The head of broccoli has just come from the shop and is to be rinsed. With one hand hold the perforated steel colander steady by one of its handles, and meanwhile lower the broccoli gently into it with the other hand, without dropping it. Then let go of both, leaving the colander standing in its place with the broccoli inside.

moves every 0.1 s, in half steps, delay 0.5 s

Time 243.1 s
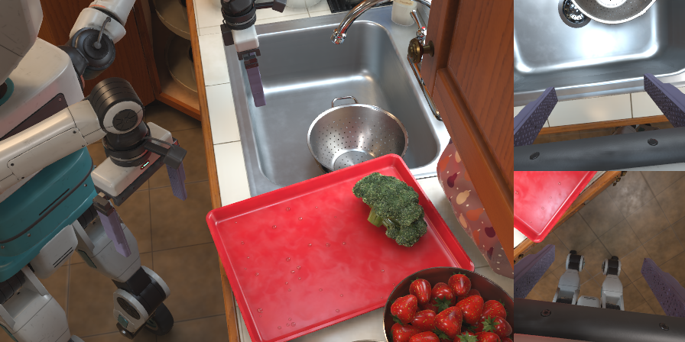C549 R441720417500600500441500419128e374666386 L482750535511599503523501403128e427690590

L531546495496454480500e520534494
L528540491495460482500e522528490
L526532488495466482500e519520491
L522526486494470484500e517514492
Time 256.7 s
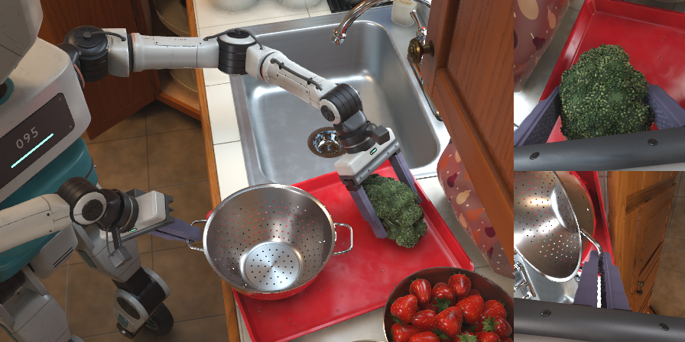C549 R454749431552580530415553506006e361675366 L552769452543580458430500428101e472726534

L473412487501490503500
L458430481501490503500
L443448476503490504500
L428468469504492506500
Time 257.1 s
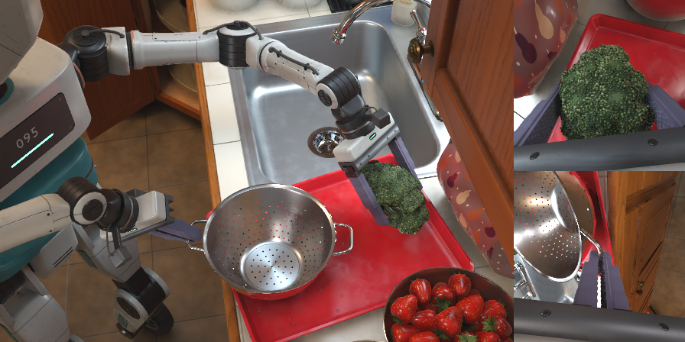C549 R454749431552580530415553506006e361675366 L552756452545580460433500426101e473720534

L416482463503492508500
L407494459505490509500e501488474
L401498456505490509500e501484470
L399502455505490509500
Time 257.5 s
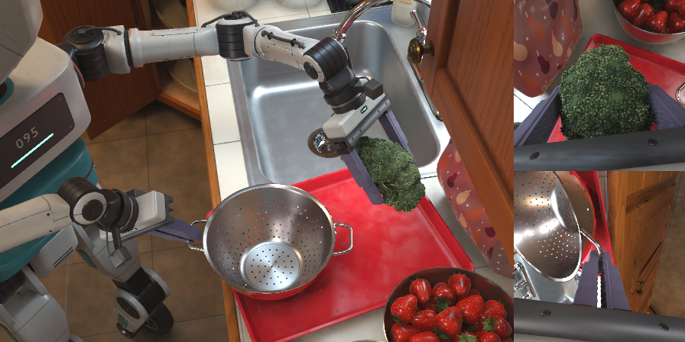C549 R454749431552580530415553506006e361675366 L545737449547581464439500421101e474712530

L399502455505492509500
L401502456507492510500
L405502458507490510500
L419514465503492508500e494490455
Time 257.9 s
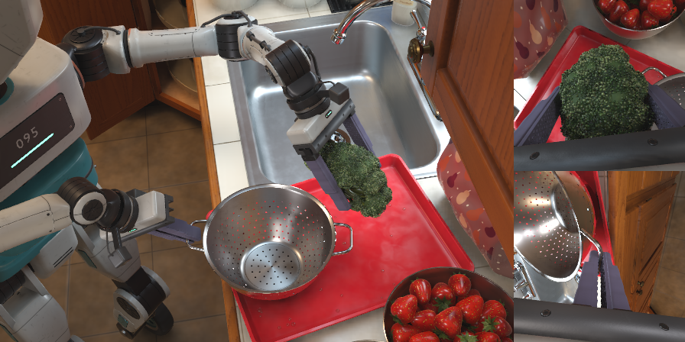C549 R454749431552580530415553506006e361675366 L528732442545584470445499416101e474709525

L439528474502496505500e496486480
L465544486503498504500e499502493
L481558493501498503500e502522501
L493570497e503534508
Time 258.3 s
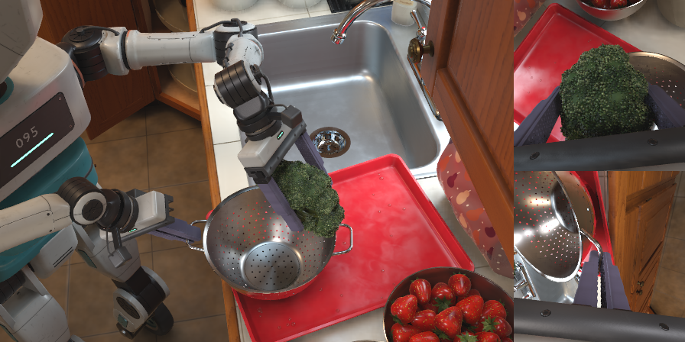C549 R454749431552580530415553506006e361675366 L506733432542588476451500413101e474707515

Re498494504 L499570502e503536512
L501562503e502532514
L500552500e501524512
L500540500
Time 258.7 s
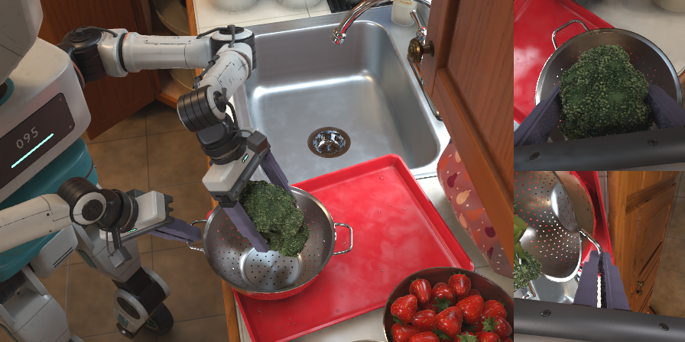C549 R454749431552580530415553506006e361675366 L492738426540590481455501410101e473706509

L500526500
L498520499
L498518499
L500512500
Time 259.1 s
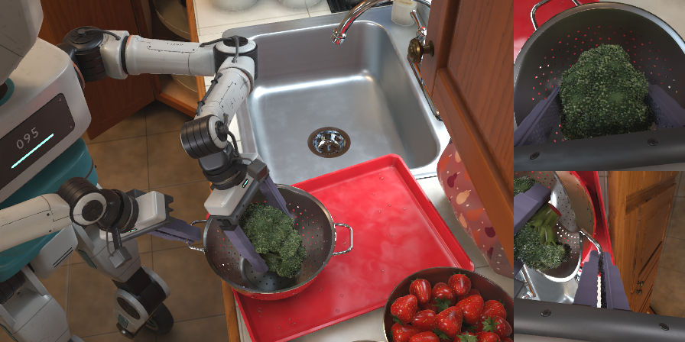C549 R454749431552580530415553506006e361674367 L491754426540590481456500410101e474713511

hold
L502502501
hold
L502504501502500501512
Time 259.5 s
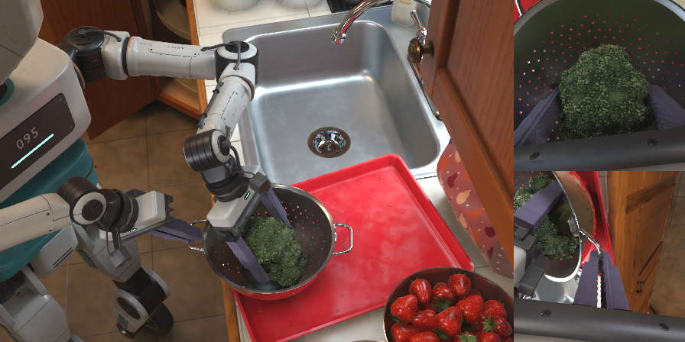C549 R454749431552580530415553506006e361674367 L491761426539590481456500410101e474717512

hold
hold
hold
L499498502
L494486504
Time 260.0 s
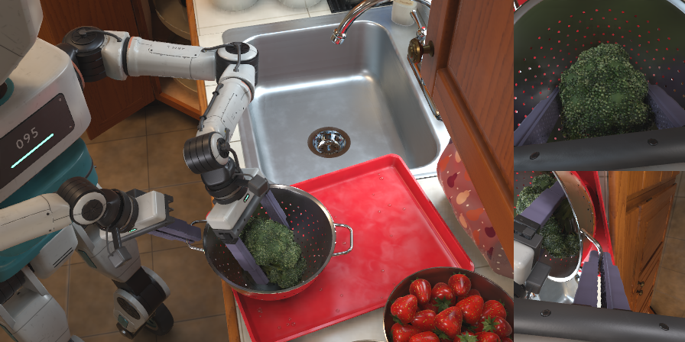C549 R454749431552580530416553506006e361674367 L491762426540590480455500411101e474717512

L489472506
L482458509
R500502500500500500513 L475446511500500500492
L472434513
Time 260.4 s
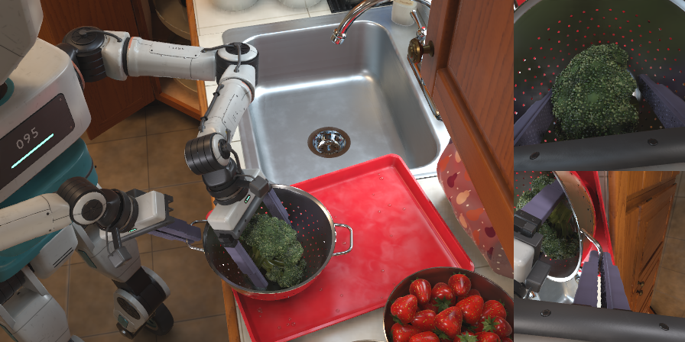C549 R454749431552580530416553506006e361674367 L491763426539590480455500411113e474718512

L468426516500500500492e499450502
L468422521499500502500e497432507
R500500500 L474426528498500504492e495430524
L497448539495500511500e498458547
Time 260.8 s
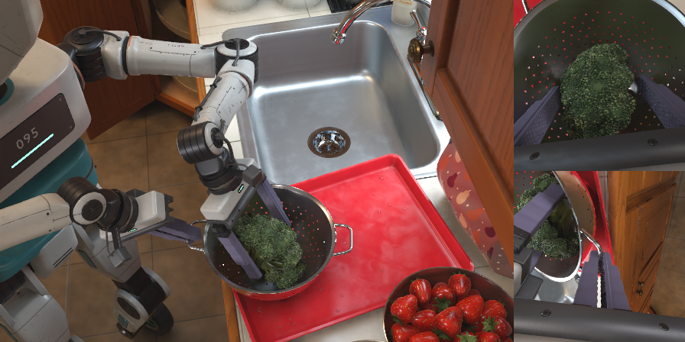C549 R454749431552580530416553506006e361674367 L488755428539590480455500411113e474715512

R498496499 L523474550490500517492e501496573
R493486497 L546498561486502525492
R485474491 L557510566484504525500
R476462485 L557512566484502525492
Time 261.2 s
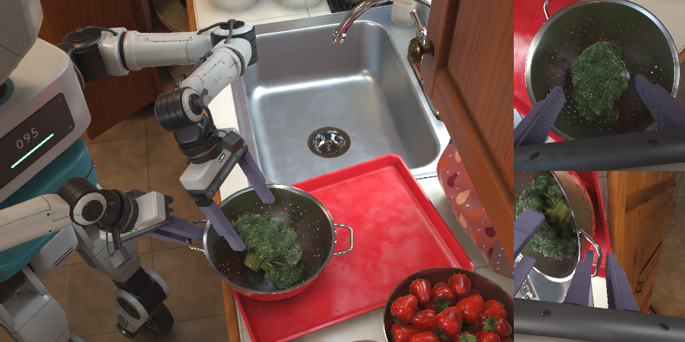C549 R454749431552580530415553506019e361674367 L481739432539590480455499411105e474705513

R469452481 L552510559485502524500
R460440477 L541508544488502516492
R454426472 L526506530493500510500
R448420469 L511502514497500505492
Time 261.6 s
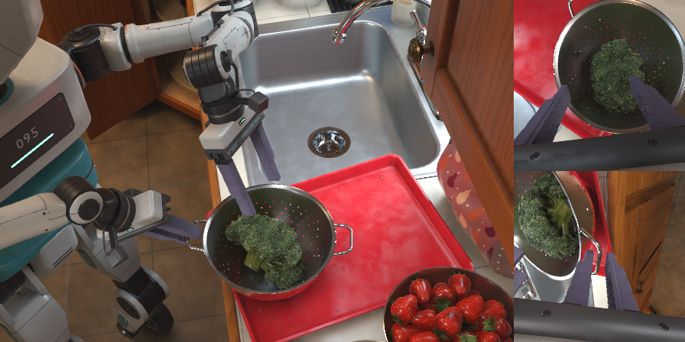C549 R453747430552580530415553507019e360674366 L488735443526592472455485412088e474702528

R448424469e435492487
R460440477e452492495 L500502500501500498492
R474460485
R490482493 L500500500500498500492
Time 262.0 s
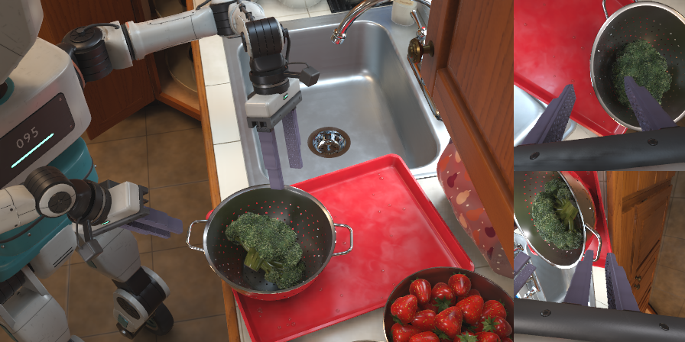C549 R445735426553579530416553507019e350672363 L498737455511592462457469415072e471708544

R499496497
R500500500 L500500500500500500492
hold
L500500500500500500492
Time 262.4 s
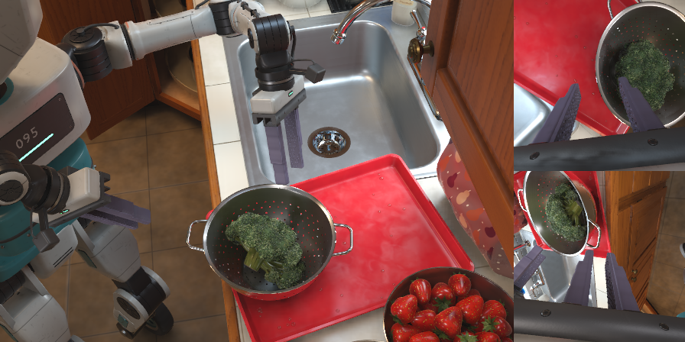C549 R435720420553579530416553507019e337671360 L499737456510592461458468415057e471709546

hold
L500500500502500501493
hold
L502506496
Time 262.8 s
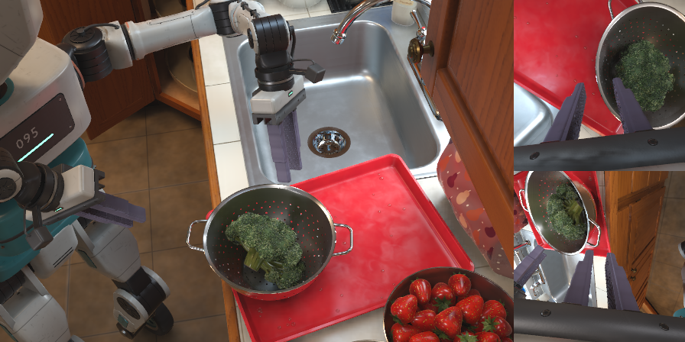C549 R434719419552580530416553506019e335671360 L499737456510592461458468415041e471709546

L503518493
L504534486
L506550478
L507560475e503516495
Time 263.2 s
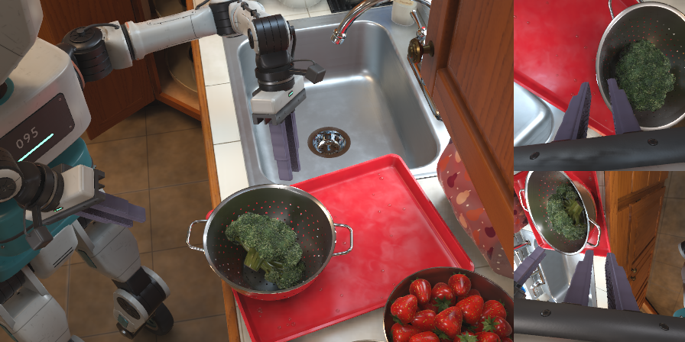C549 R434719420552580530416553506019e335671360 L499737456510592462458469415026e471709545

L507562475e502514496
L507554477
L505544480
L504530486
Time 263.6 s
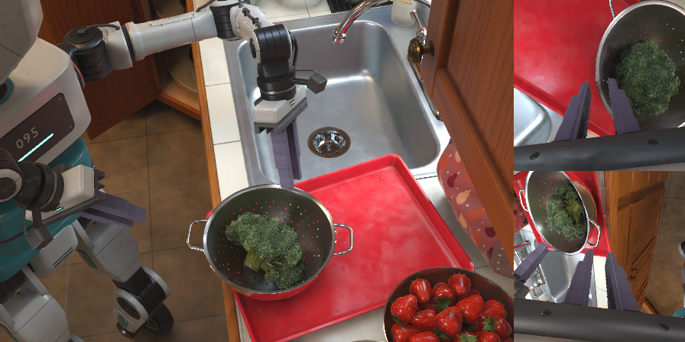C549 R434719420552580530416553506019e335671360 L500744453510592462458469415026e471712544

L503514495
hold
hold
L499500502500500500474
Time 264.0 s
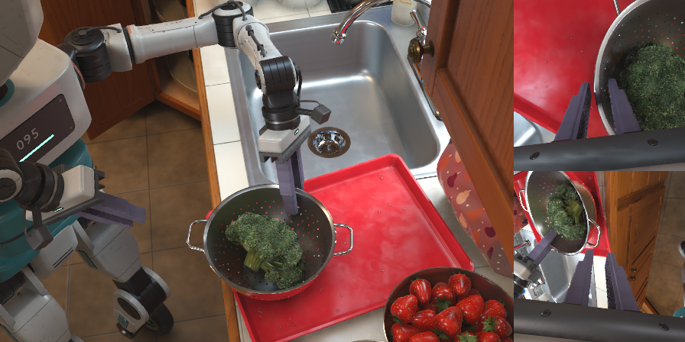C549 R434719419552580530416553507019e335671360 L501755448509592462458469415026e472714543

hold
L500500500
hold
hold
hold
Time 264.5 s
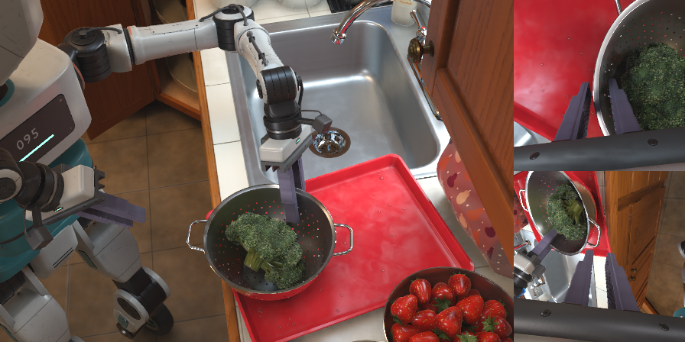C549 R434719419552580530416553506019e335671360 L501758447510592462458469415026e472716542

hold
hold
L500484500
L499466502
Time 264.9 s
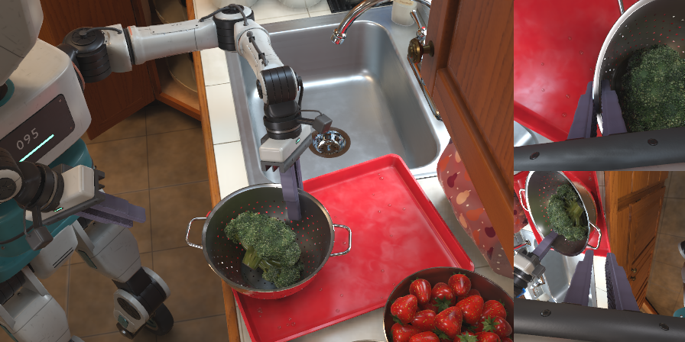C549 R434719419552580530416553506019e335671360 L501758447510592462458469415007e472715541

L497442512496496500500
L494432532493490501500
L491452566493482501500
L489480594495474502500
L487494609496470503500
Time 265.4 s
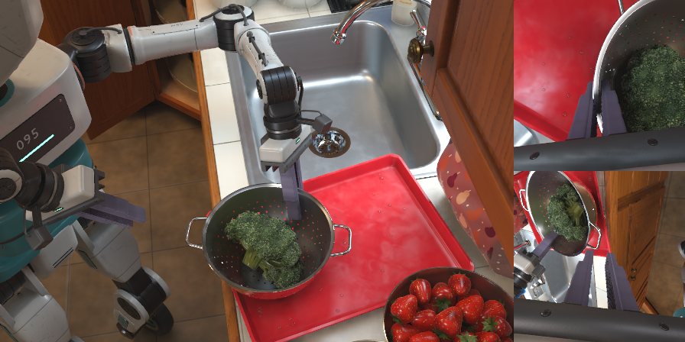C549 R434719419552580530415553506019e335671360 L501757448510593463458470414007e472715541

L484496610496470503500
L482496609496470503500
L485496608496470503500
L487496609496470503500
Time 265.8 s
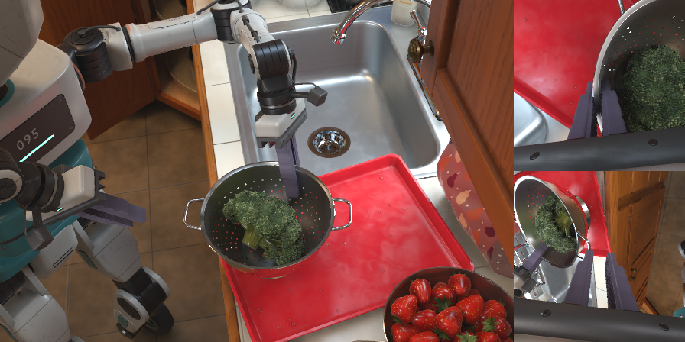C549 R434719419552580530415553506019e335671360 L500746455514592463465470411007e470712547

L484496610496470503500
L484496610497470501500
L487496609497470501500
L486498606496468500500
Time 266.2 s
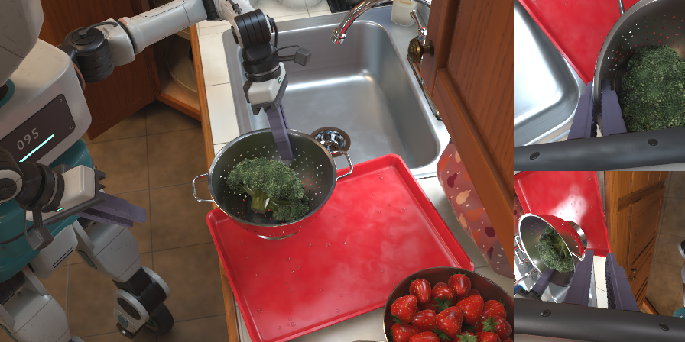C549 R434719419552580530415553506019e335671360 L498746479522592467486470406007e460712568

L488502602496468500500
L491512591497468501500e420496535
L496524575497466501500e433502526
L503540561496464498500e443498518
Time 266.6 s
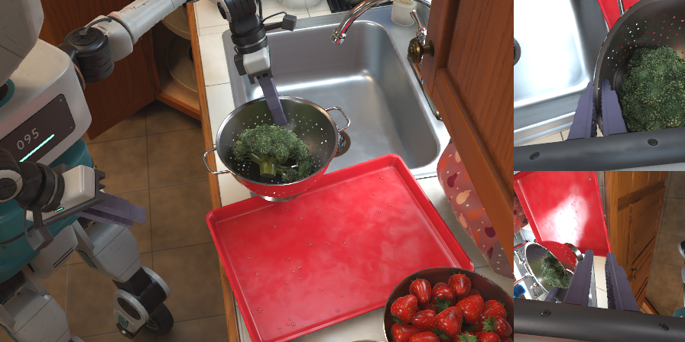C549 R434719420552580530415553506019e335671360 L495746504528592473508470405007e443710584

L505548551496464498500e455494512
L511552543496464498500e476498504
L517556534496464500500
L524560529496464498500
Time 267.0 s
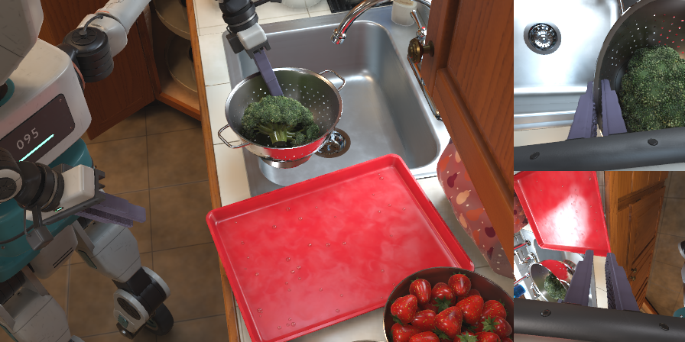C549 R434719420552580530415553506019e335671360 L493748526534592481531470410007e424709594

L527562523496464498500
L528562520496464498500
L529562518496464498500
L531558510497466496500
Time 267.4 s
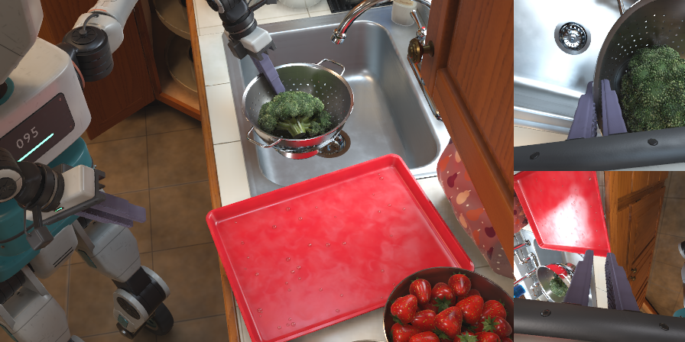C549 R434719420552580530415553506019e335671360 L494759538538592491555470422007e416708597

L531554499497470496500
L531552486495472496500
L532550475496474494500
L535548468498474495500
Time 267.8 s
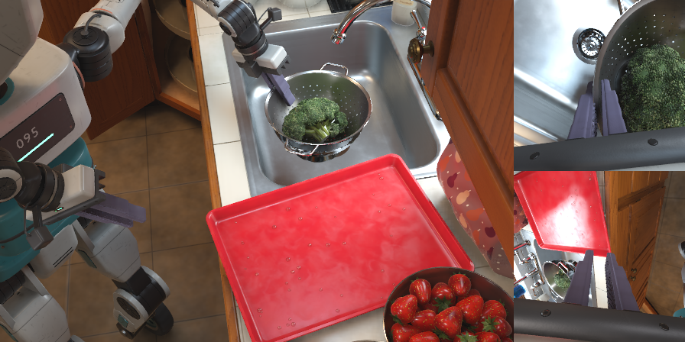C549 R434719420552580530416553506019e335671360 L500774544538592503575471441007e421707595

L534546465497474496500
L528538473497480496500
L522528482498488495500
L516518490
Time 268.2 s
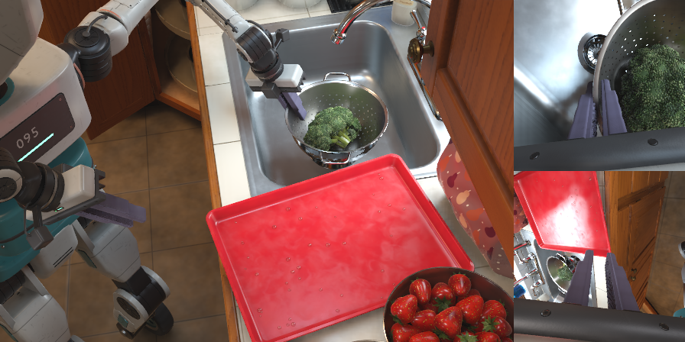C549 R434719420552580530416553506019e335671360 L507788545536593512588471462007e433709591

L511512494
L506504496
hold
L499496497498500495500
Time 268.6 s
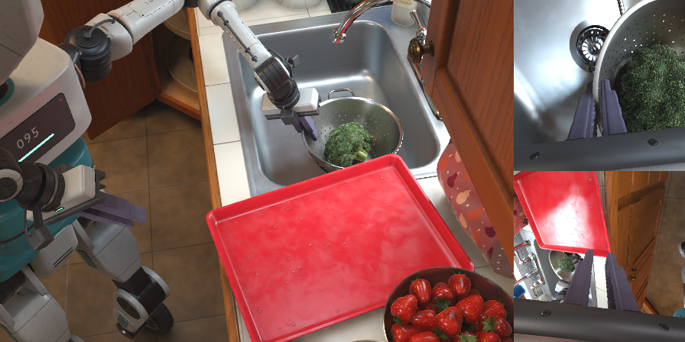C549 R435719419552580530415553506019e335671360 L513799538533593519594471479007e447714582

L500496500
hold
L500494500501500494500
hold
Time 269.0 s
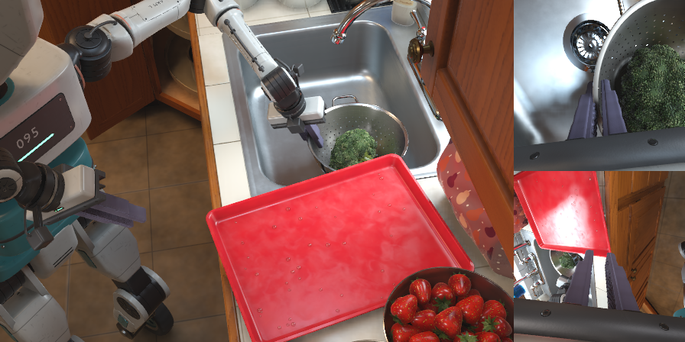C549 R434719420552580530415553506019e335671360 L516803537533592519594470481007e450715579

L501498498499500497519
hold
hold
hold
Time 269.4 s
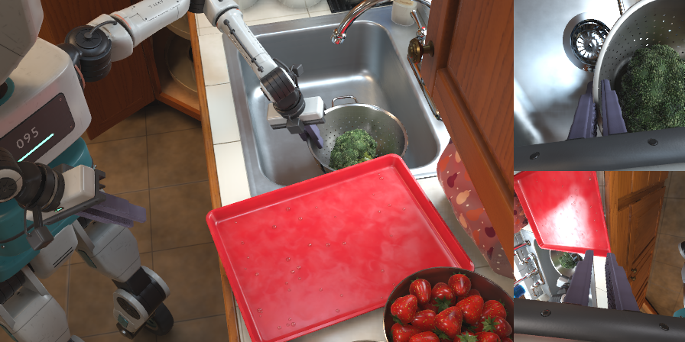C549 R434719420552580530415553506019e335671360 L516803537533592519594470481007e449715579

hold
hold
L497494501
L492482498
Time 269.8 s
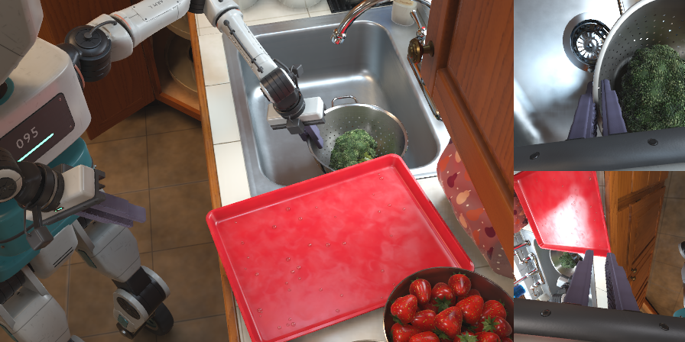C549 R434719420552580530415553506019e335671360 L516803537534592519594470481007e449715579

L485458491
L475434484
L466418482
L462412487
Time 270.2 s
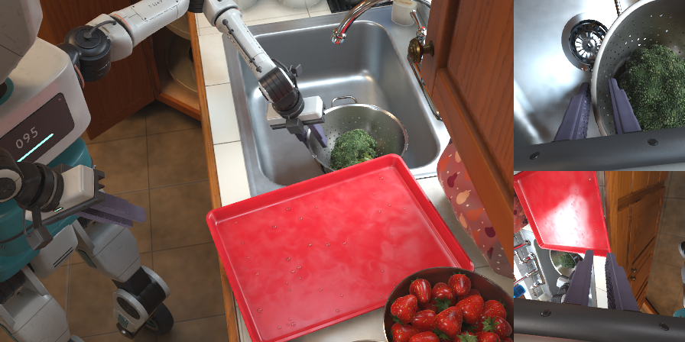C549 R434719419552580530416553506019e335671360 L516803536535592519593468481026e449715579

L458412491501500498500
L452412495503500495500
L447416500503498493500
L448422502503498495500e479500517
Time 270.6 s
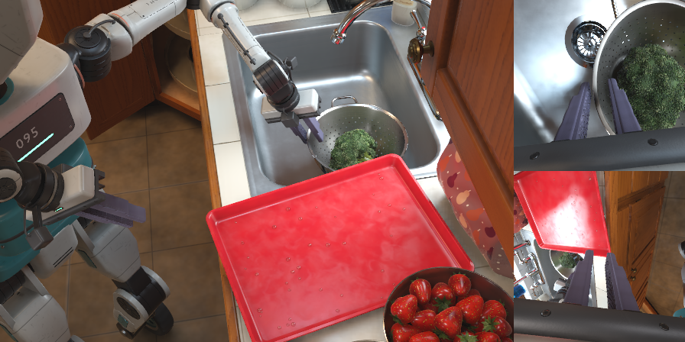C549 R434719420552580530415553506019e335671360 L513794535535592519593468481026e447713581

L459436503501500494500e482504514
L471454502
L481474502
hold
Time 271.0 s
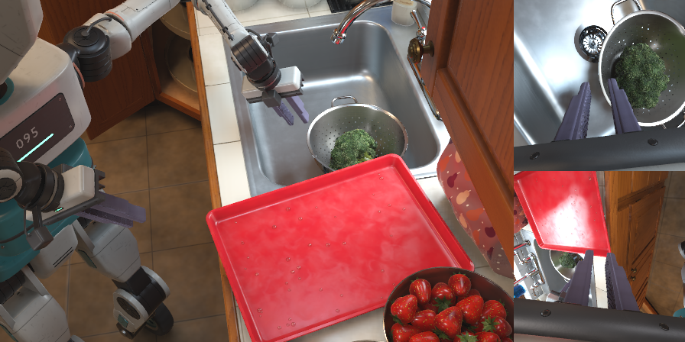C549 R434719419552580530415553506019e335671360 L502772532538590520592465481026e440710586

hold
hold
hold
L500500500501500498500
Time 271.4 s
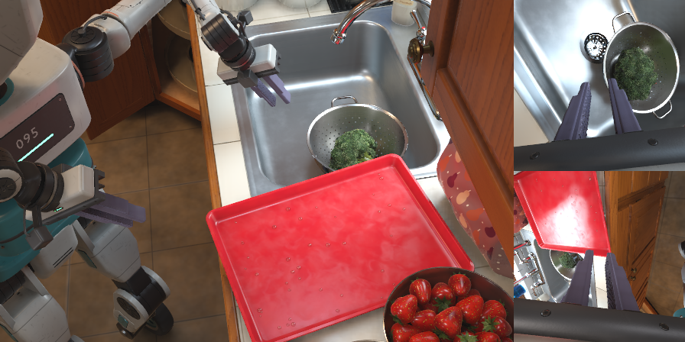C549 R434719420552580530416553506019e335671360 L494760533542589520590461481026e437711588

hold
hold
hold
hold
